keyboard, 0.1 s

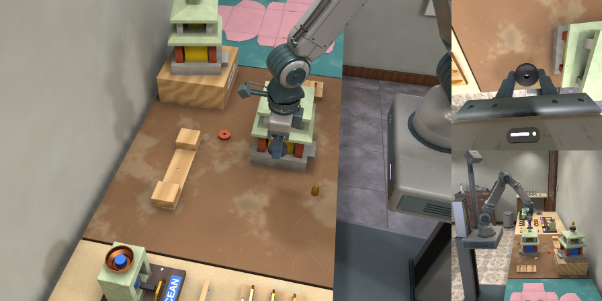R 123 691 681, 0 100 0, 22 0 98, 44. Base. Camera 873, 0 72 69, 100 0 0

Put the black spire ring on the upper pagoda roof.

> d4 r16 w18 x12
